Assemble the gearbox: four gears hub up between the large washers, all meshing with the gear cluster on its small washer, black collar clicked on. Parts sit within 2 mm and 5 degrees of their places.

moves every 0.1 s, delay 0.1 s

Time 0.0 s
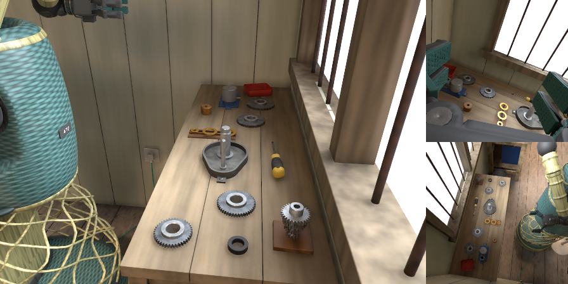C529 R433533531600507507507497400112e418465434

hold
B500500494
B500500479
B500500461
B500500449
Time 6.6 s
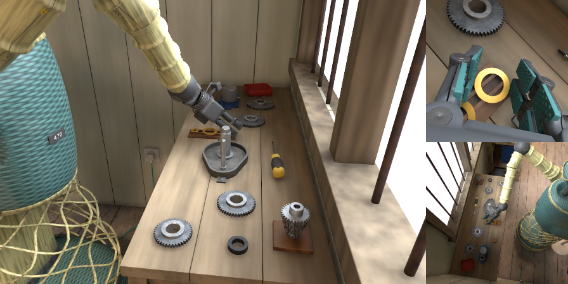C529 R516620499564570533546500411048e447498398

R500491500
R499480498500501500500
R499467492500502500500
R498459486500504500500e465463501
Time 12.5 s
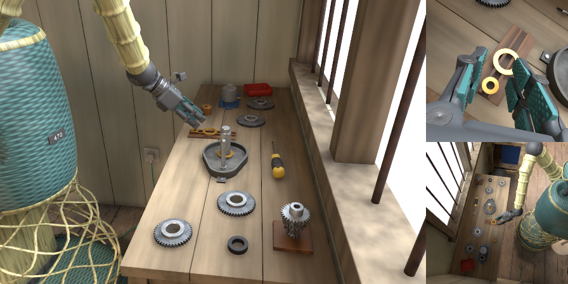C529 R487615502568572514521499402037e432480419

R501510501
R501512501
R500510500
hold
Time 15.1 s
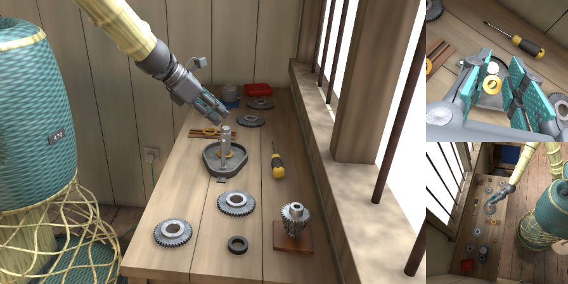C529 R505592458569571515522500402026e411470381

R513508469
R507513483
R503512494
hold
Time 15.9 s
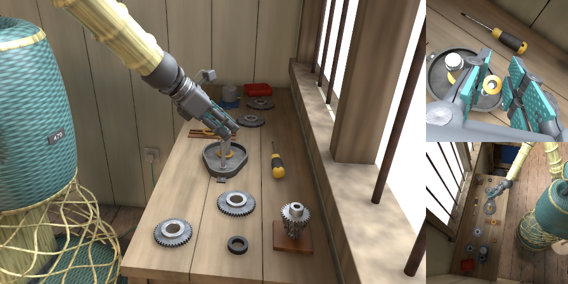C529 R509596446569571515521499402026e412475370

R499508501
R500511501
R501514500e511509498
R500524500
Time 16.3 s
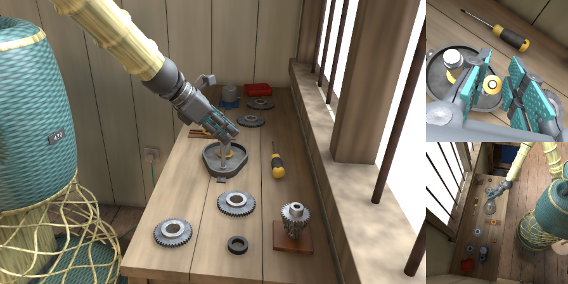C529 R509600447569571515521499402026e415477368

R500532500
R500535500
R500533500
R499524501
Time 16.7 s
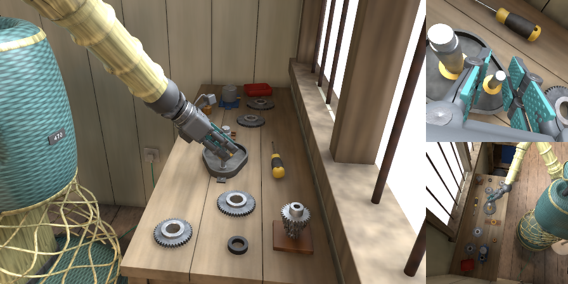C529 R509614446569571515521499402026e425487365

R499515501
R499507500
R500502500500500500510
R500501500500500501508
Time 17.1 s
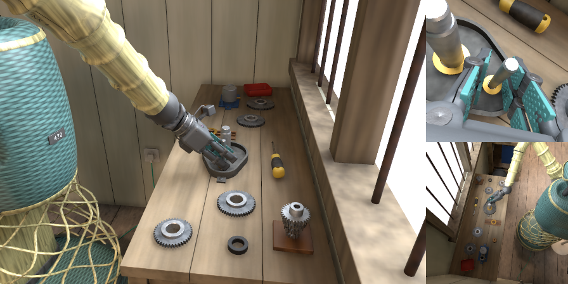C529 R509619447569571514521499402026e431494362

hold
hold
R500499500
hold
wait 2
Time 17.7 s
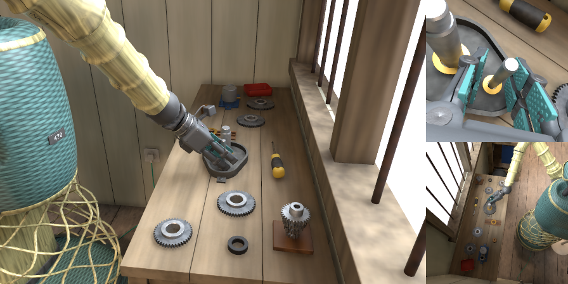C529 R509619447568572514521499402034e431493362

R500490500
R500478501e484481507
R499464501e473469512
R500455503e465462517
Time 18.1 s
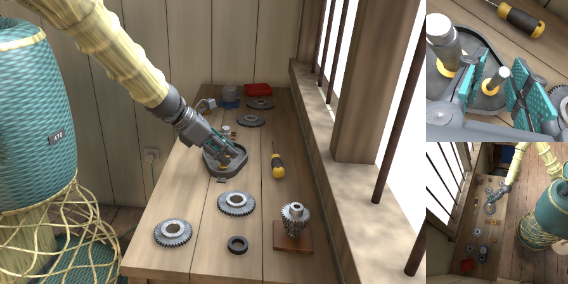C529 R509615446568572514521499402034e427489364

R503451510500498499500e464461525
R507454521500497499526e470465533
R511465534500496499500
R515478544500495499500
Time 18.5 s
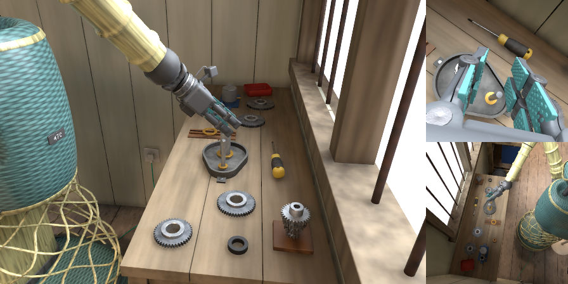C529 R511593453569571517524499403038e413473374

R517493548500494499500
R518502551501493499500
R518507552501493498500e528514529
R518509552501493498500
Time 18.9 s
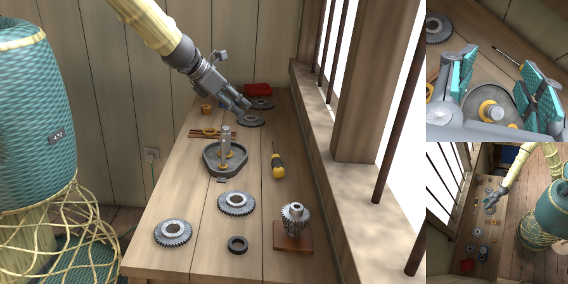C529 R519590474568570523533499406060e418472390

R517510553501493498500
R518511552501493498500
R518511552501493498500e526520531
R517510553501493498500e523519533
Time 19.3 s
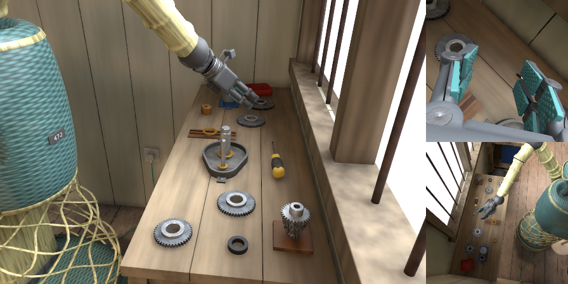C529 R527595497567568530542499409060e430479404

R517509553501493498500e522520533
R517510552502493498500e520522534
R518511552502493498500e524528526
R518510552501493498500e533539511
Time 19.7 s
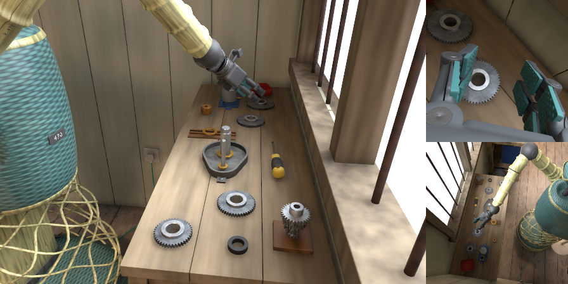C529 R535599520564566538552499414060e438487421

R518510551501494498500e540549500
R518510550502494498500e542557497
R518511551502493498500e541563499
R519512550502493499500e539568502
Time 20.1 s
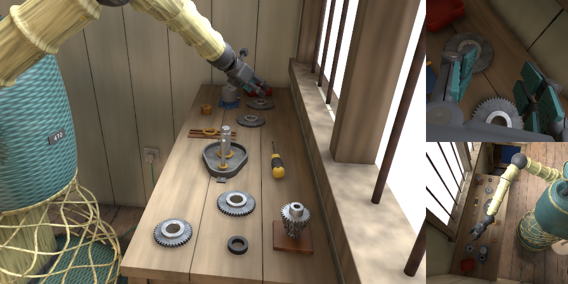C529 R543603543562565545560499420060e453505425

R518516547502494499500e532566509
R516519541502495498500e525563512
R511519528501497498500e519555506
R506516514501498499500e514543500
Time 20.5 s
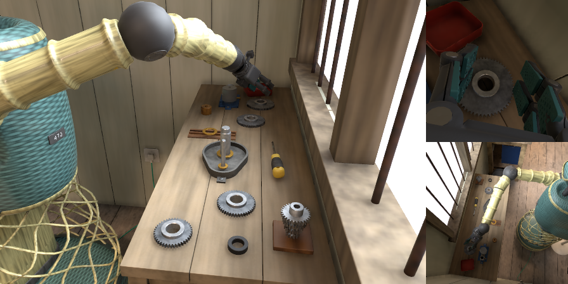C529 R549609561558564551566500425060e466533430

R503509505501499499500e507523498
Re503509499
hold
R500501499
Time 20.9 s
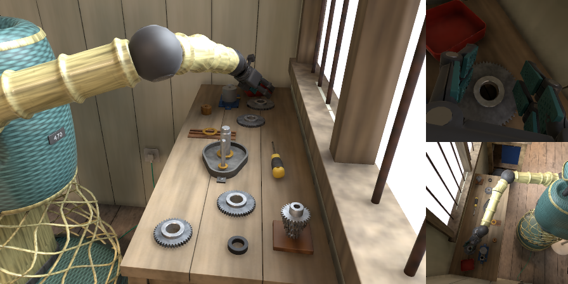C529 R551614565558563552567499426060e470544430

hold
hold
hold
R500500499
hold
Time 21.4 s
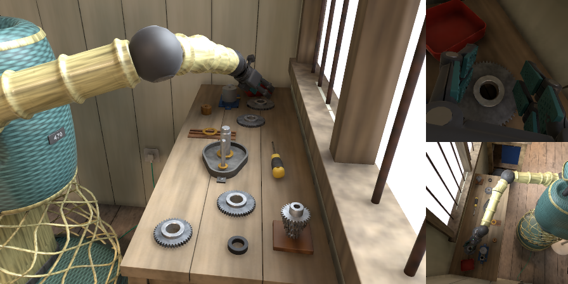C529 R551614565558563552567499426060e470544430

hold
hold
R498506500
R497512499
R498514500
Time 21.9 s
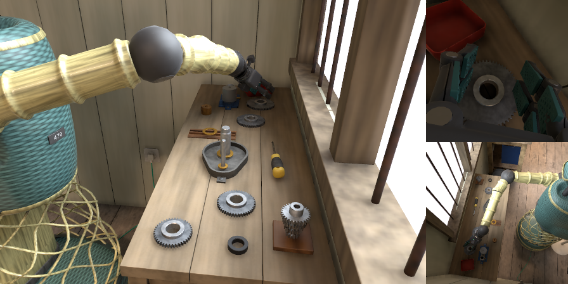C529 R551615565558563552567500426060e470545430

R500513500
R500508500
hold
R499500500
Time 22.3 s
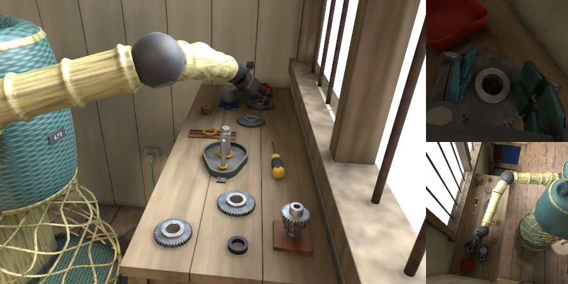C529 R550620565558562552567500426060e471548430

R499500500500500500478
hold
hold
hold
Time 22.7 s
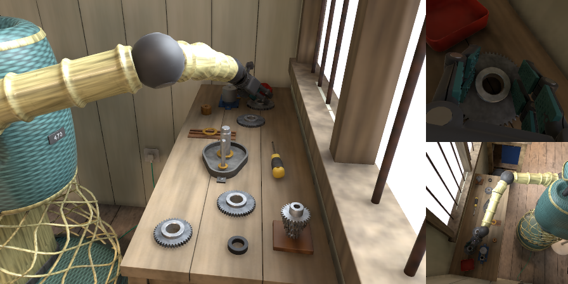C529 R550620565558562552567499426049e471548430

R500498500
R499491500
R499480497500501500500
R496467489500502500500
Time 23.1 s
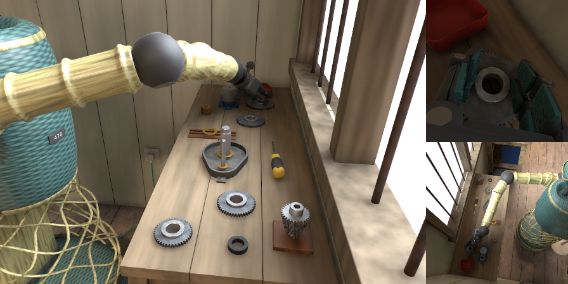C529 R550620565558563552567500426049e471547430

R492458480500504500500
R489460469500507500500
R485467461500509500500
R483476455500510500500
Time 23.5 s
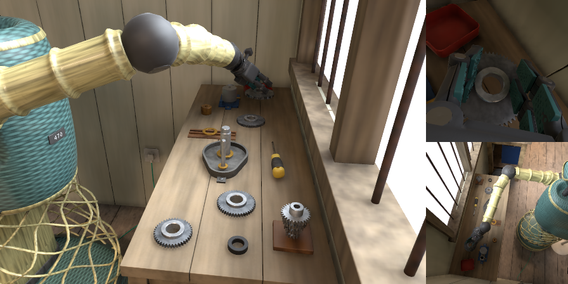C529 R547605557561563548562499422049e468535422

R482483452500511500500
R482488450500511500500
R482490450500511500500
R482491450500512500500
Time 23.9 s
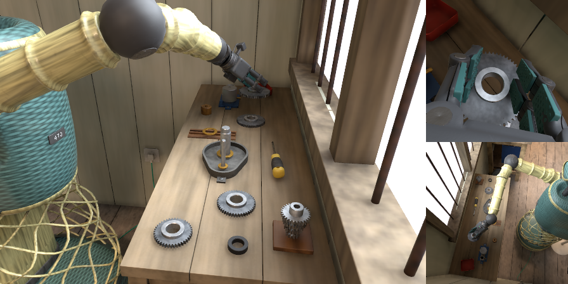C529 R540598539567563539551499414049e464525406

R481490450500512500500
R481491450500512500500
R481491449500512500500
R481491449500512500500e483482470
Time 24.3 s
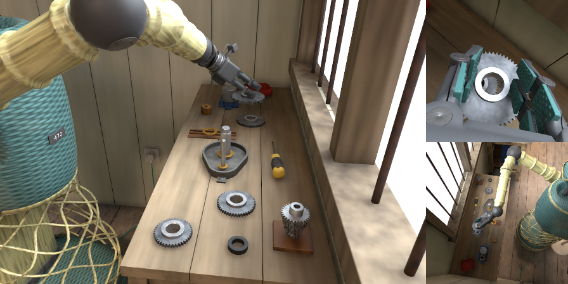C529 R531594515574563526533499406049e459517391

R482491450500512500500e482482471
R481490450500511500500e481484471
R481491450500511500500
R481492449500512500500
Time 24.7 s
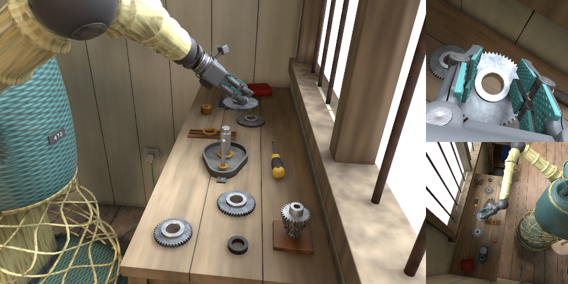C529 R522591493577562513517500401049e451510377

R482494450500512500500
R483498452499512500500
R484502457499510500500
R489507470500507500500
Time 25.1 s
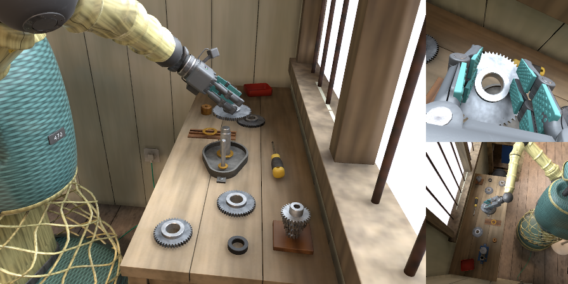C529 R514589472578562500500499400049e442506365

R494509483500505500500
R497506493
hold
hold
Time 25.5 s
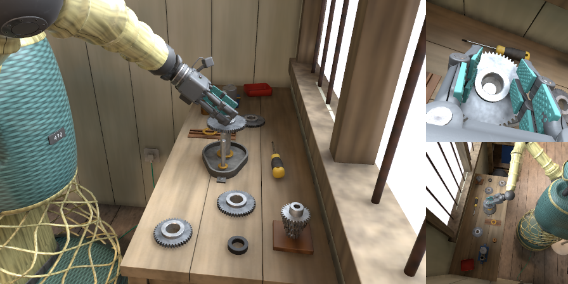C529 R511592463578562494493499400049e440506360

hold
R499504500
R498508500
R498510500
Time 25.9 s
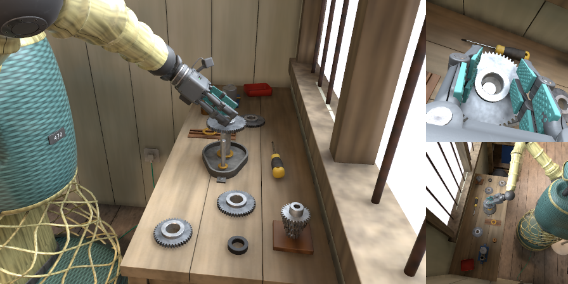C529 R510593463578563494493499400049e441506360

R499510501
R499511501
R499513500
R499520500
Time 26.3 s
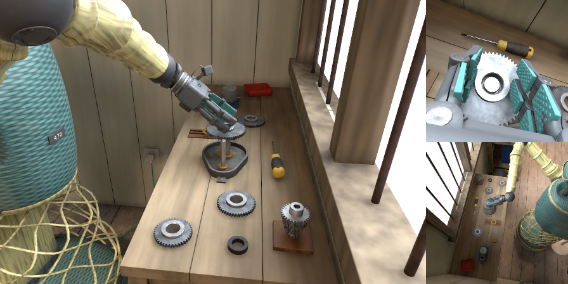C529 R510598463578562494493499400049e443509361

R499527500
R499529500
R499526500
R499519500
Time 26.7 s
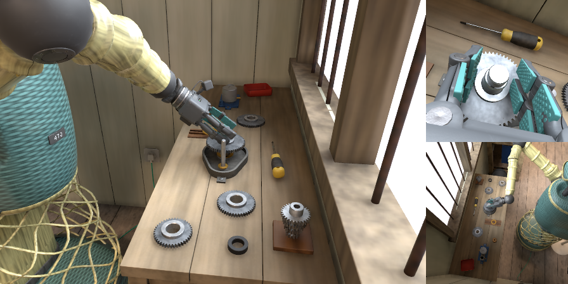C529 R510610463578562494493499400049e448516362

R499511500
R499504500
R500501500500500500510
hold
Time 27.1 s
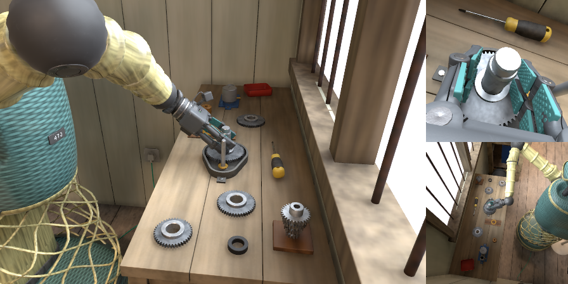C529 R510616463578562494493499400049e451520363

hold
hold
hold
hold
R500491500
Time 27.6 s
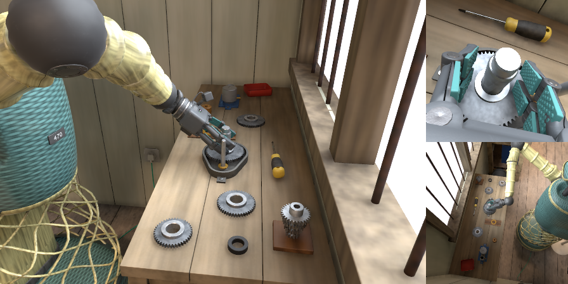C529 R510616463578562494493499400059e451520363

R500480500
R499467501
R500458502
R503454508500498501500
